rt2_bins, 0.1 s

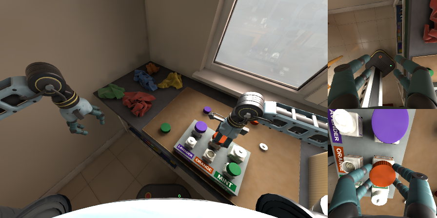R 342 -258 109, 0 0 -100, 84 -54 0, 41, tips 19 -29 132, 19 29 131, -19 29 131, -19 -28 131. L 364 296 193, 0 0 -100, 68 -73 1, 51, tips 19 34 131, 19 -34 131, -19 -34 131, -19 34 131. Base. Head 0 51. Camera 129 0 582, 63 0 -78, 0 -100 0

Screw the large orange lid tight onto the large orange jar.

0 128 128 128 128 128 89 201 128 135 126 128 118 125 128 117 124 128 138 124 128 128 128 128 128 128 137 128 128 128 128 128 128 128 128 128 128 128 128 128 128 128 128 128
